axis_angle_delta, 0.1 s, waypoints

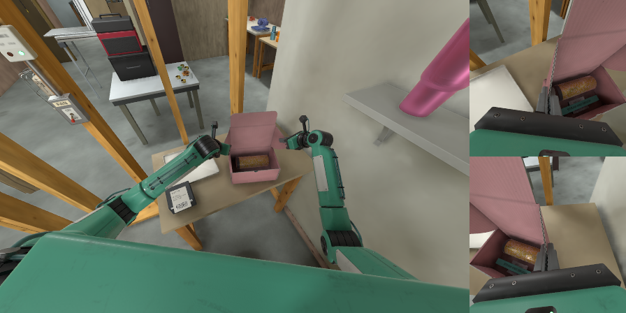R 738 -164 1031, 59 51 -62, 66 -76 0, 2. L 656 124 1028, 70 -16 -70, -23 -97 0, 2. Base. Head 7 50. Camera 132 9 1590, 64 8 -77, 12 -99 0

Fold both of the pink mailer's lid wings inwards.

right position: -0.8 1.4 -0.1; rotation: 0.00 0.00 -1.00 13.8; gripper: 0.0
left position: -0.2 -2.0 -0.2; rotation: 0.00 0.04 1.00 13.4; gripper: 0.0
base: 0.0 0.0 0.0
head: -0.7 -0.1
